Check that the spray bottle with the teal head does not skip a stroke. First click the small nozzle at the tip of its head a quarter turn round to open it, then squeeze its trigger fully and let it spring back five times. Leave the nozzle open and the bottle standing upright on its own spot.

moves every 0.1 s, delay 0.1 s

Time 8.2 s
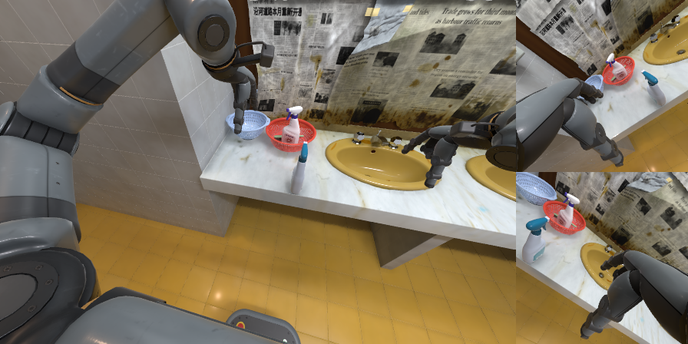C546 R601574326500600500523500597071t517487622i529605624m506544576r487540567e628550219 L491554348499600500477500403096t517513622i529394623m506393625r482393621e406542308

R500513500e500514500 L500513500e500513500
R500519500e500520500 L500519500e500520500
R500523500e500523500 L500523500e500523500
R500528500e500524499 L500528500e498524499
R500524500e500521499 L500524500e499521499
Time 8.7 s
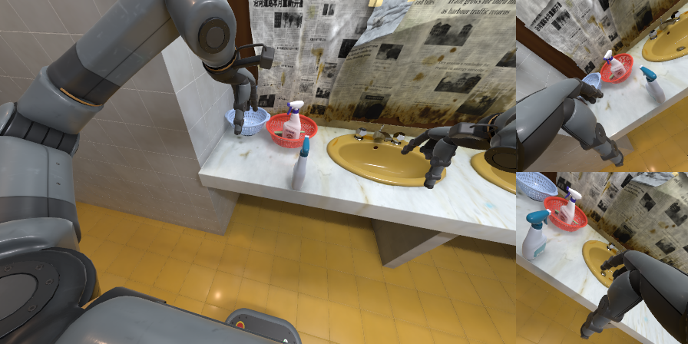C546 R601574326499600500523500597071t517487622i529605624m506544575r487540567e627549219 L491555348499600500477500403096t517513622i529394623m506393625r482393621e405541308

R500520500e500520500 L500520500e500521500
R500520500e500522500 L500521499e500522500
R500522500e500523500 L500522499e500523500
R500523500e500523500 L500523500e500523500
R500523500e500523499 L500523500e500523500
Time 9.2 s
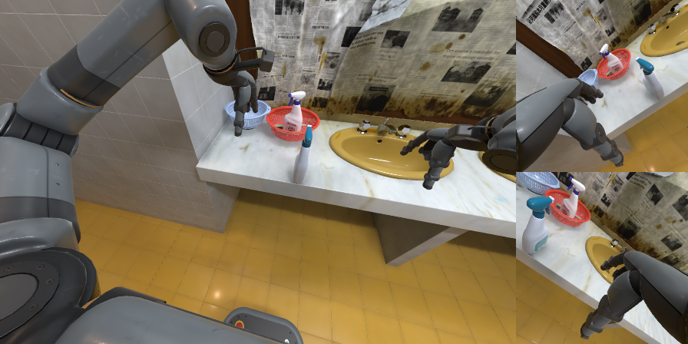C546 R601575326499600500523500597071t517487622i529605624m506544575r487540567e627549219 L491555348499600500477500403096t517513622i529394623m506393625r482393621e405541308

R500524499e500524499 L500523500e500524500
R500522499e500523500 L500522500e500523500
R500522500e500523500 L500523500e500523500
R500522500e500523501 L500522500e500523500
R500520500e500522501 L500519500e501522501
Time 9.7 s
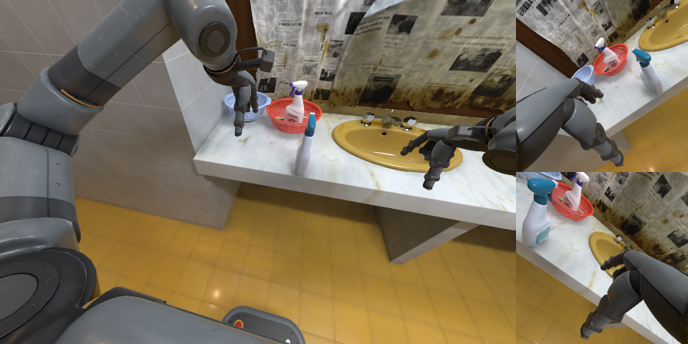C546 R601575326500600500523500597071t517487622i529605624m506544575r487540567e628550219 L491555348499600500477500403096t517513622i529394623m506393625r482393621e405543308

R500515500e500518501 L500514500e501518501
R500509500e500512501 L499509500e501512500
hold
hold
L500500499
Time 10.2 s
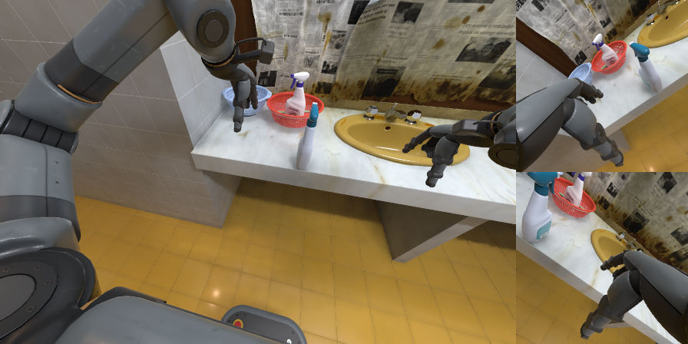C546 R601573326500600500523500597071t517487622i529605624m506544575r487540567e627549219 L491553348499600500477500403096t517513622i529394623m506393625r482393621e406542308

hold
L500501500
R498499502500499500500t500504501i499491501 L502502500501501501500t500496501i500504501m500504500r500505500
R494495506500497499500t500510502i499485502 L506505499503505502500t500491502i499509501m500510500r501510500
R490491512501494499500t500510501i499485501 L510508497505509503500t500493502i500503501m500502500r501506500
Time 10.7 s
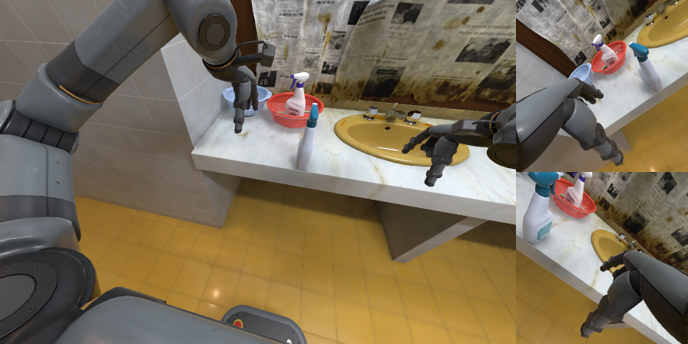C546 R601572327500600500522500598065t517490623i528599625m506544575r487540567e628550220 L492553348498600501475501403096t517510623i529397624m506396625r482396621e406542308

R487488517501492499500t500512500i499487500 L513511497508511505500t500498500i500501500m500501500r500501500
R485486520501490499500t500512500i499489500 L516513497509513505500t500497500i500504500m500504500r500503500
R483485521501490499500t500513500i499489500 L518514497510515506500t500487502i499508501m500505500
R483486522501490498500t500513500i499488500 L517515497510515506500t500499500i500500499m500501500r500501500
R483487522501489498500t500511500i500493500 L517515497510514506500t500499500i500501500m500501500r500501500
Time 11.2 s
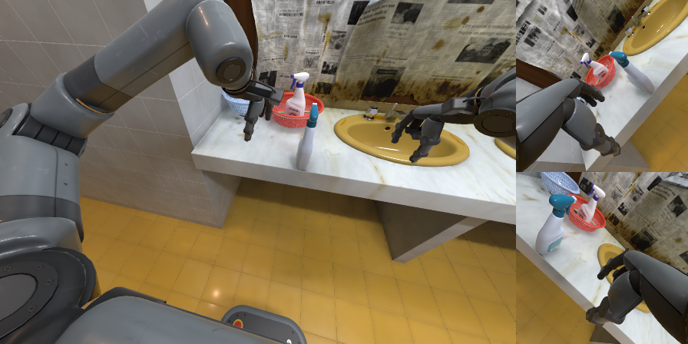C546 R592565338503600502504498600032t517511624i526576625m506544575r487540567e626553237 L501561347490598520450513414078t517498625i528405625m506402625r483403621e408544310

R483488521501489499500t500509500i500494500 L517515497509514505500t500488500i500507501m500505500
R482488522501489499500t500508500 L517515498509515505500t500502500i500501500m500501500
R483489522502489498500t500503499i499491498m500500499r500500499 L516516499509515506500t500505499i500498499m500501500
R482490522502489498500t500499500i500499500m500500499 L517517499510514506500m500499500
R482491522501490499500t500499500i500501500m500499500 L517517500510514505500
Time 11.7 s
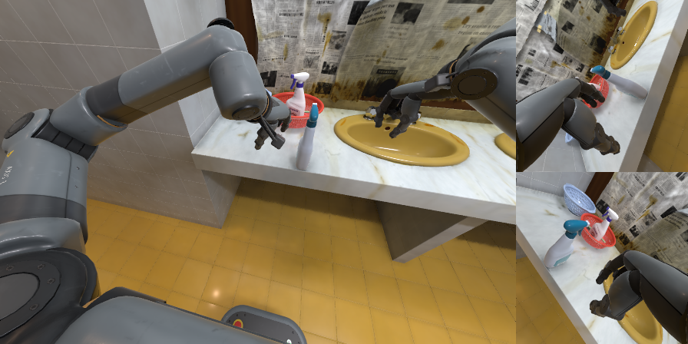C546 R583559348505600504484497599018t517521623i525567624m506544575r487540567e623555250 L509568347488592537430519431079t517500624i528405625m506404625r483404621e409546311

R482492522501490499500t500512498i499491498m500500499r500500499 L517517500509515505500
R483492522502489498500t500501500i500502500m500500501r500500501 L517517501509515506500
R482493522502489498500t500500501r500500501 L517517501510514506500
R482494522501489499500t500496501m500500501 L517517502510514505500
R483495522501489499500 L517518502510514505500e502501503
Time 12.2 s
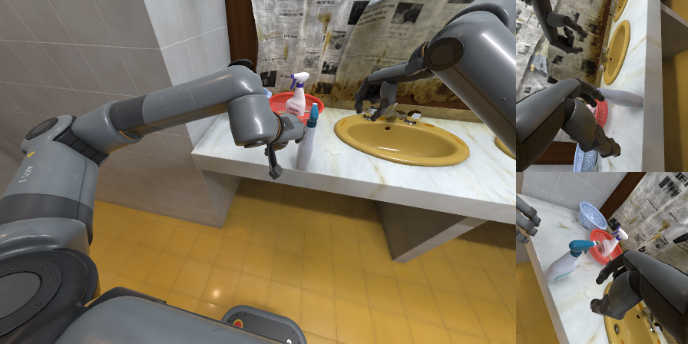C546 R573555362507600507463496593018t517523624i526570625m506544575r487540567e614553266 L519577348492581558411520459081t517502624i528404624m506404625r483404621e412551313

R483496522502489498500 L516518503509514506500e504495503
R482496522502489498500 L517518503509515506500
R482498522501489498500 L517519504509515505500e506491503
R482499522501489499500 L516520505510514505500e508487504
R482499522501489499500 L516518505510514506500e509488504
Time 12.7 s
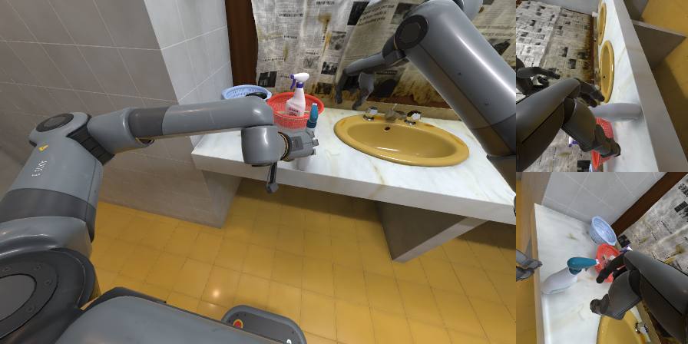C546 R564554372509599510446497584018t517522623i526570625m506544575r487540567e607551275 L528587351500570571402516485082t517502624i528404624m506404625r483404621e415549314

R483499522502490498500 L518519505509515506500e512484505
R483501522502490498500 L518519506509515506500e516480506
R483501522501489499500 L517519507509515505500e519481506
R483502521501489499500 L515520506509514505500e518485505
R486503518501491498500 L512516506507511505500e516489504
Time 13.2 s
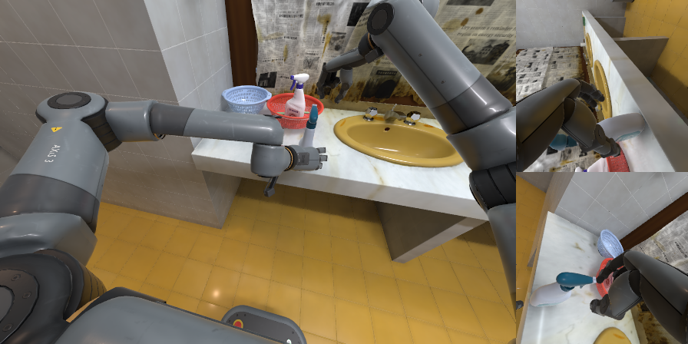C546 R554555384509599513430497571018t517522623i526570625m506544575r487540567e595548285 L538597354514558581401505514082t517502624i528404624m506404625r483404621e422541317

R490502513501494499500 L509511504505508503500e513492503
R495500506 L505505502e506495501
Le501498500
L500499499500500500500
hold
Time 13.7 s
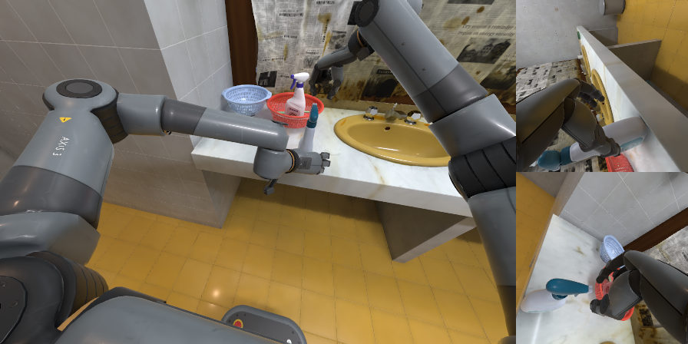C546 R551555389509599514425497566018t517522623i526570625m506544575r487540567e587545290 L541600356520553582403500523082t517502624i528404624m506404625r483404621e428537319

L501502504
L503505515e511493502
L506509526e520487503
L508511534e525486503
L508512536500500501500e526494504
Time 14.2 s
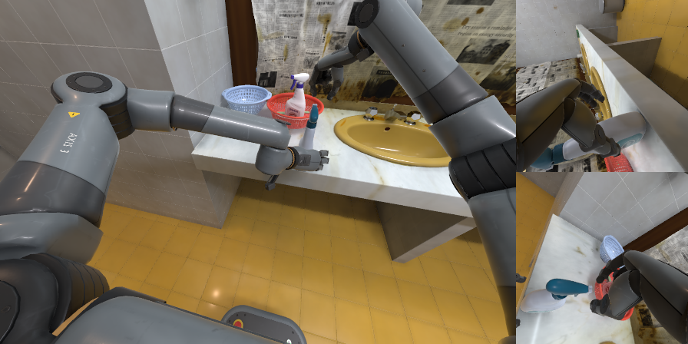C546 R551555389509599515425497566018t517522623i526570625m506544575r487540567e588545290 L543604366520553582403500523082t517502624i528404624m506404625r483404621e435533320

L507511533e522501504
L506509526t500496500i499506500m500504500r500505500e517503503
L504506518m500505500
L503503511t500496500i500505500m500505500r500505500
R500500499 Lt500499500m500501500r500503500
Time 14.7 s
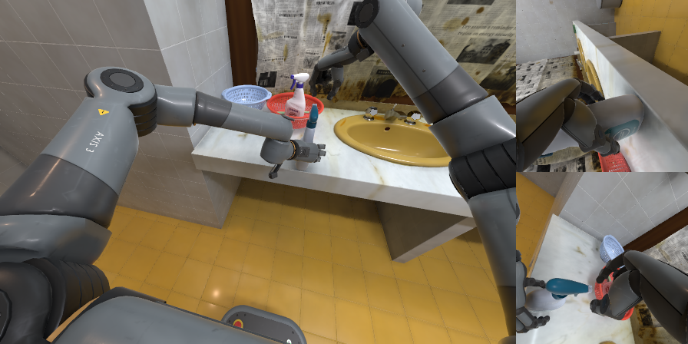C546 R551555389509599515425497566018t517522623i526570625m506544575r487540567e588545289 L546608378519553582403499523073t517499624i528410624m506408625r483408621e443533321

L500500501t500493501i500505501m500502500
Lt500497500i500502500m500503500r500503500
Lt500497500i500505500m500505500r500505500
Lt500499499i500504500m500505500r500505500
Lt500498500i500505500m500505500r500505500
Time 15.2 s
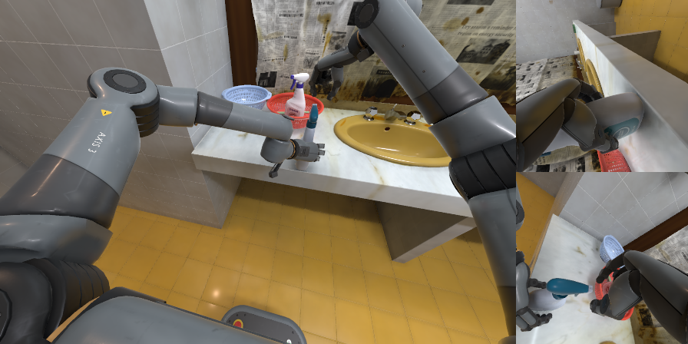C546 R551555389509599515425497566018t517522623i526570625m506544575r487540567e588546289 L546609379519553583403500523063t517494624i527415625m506413625r484414621e443534321

Lt500497500i500505500m500505500r500505500
Lt500496500i500505500m500505500r500505500
Li500505500m500505500r500505500
Lt500496500i500505500m500505500r500505500
Lt500501500i500499500m500505500r500505500
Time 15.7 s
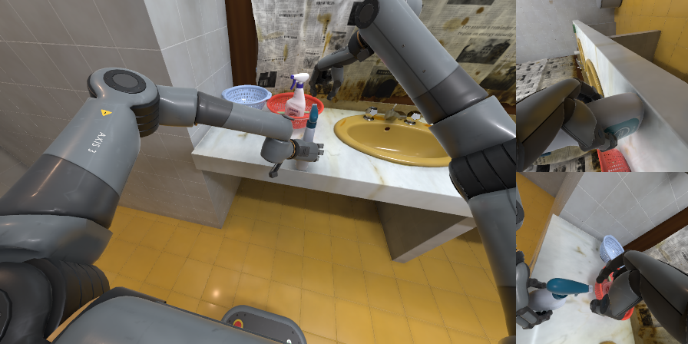C546 R551555389509599515425497566018t517522623i526570625m506544575r487540567e588546289 L546609379519553583403500523052t517490624i526422625m506422625r485422621e443534321

Li500499500m500505500r500505500
Lt500493500i500504500m500501500r500504500
Lt500483499i499509499m500502499r500501500
Lt501476497i499512498m500504498r500503499
L499500500500504500500m500505498
